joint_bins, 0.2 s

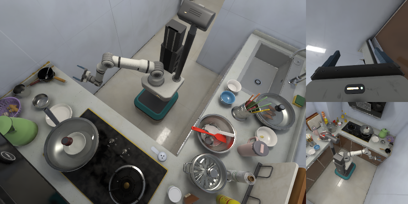R joints 53 69 87 21 -83 -42, 466 -662 719, 27 -93 27, 84 9 -54, 110. Torso joints 304. Base. Camera 692 386 1857, -34 -21 -92, -60 80 3

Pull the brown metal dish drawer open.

126 139 115 132 112 127 255 128 128 128 128
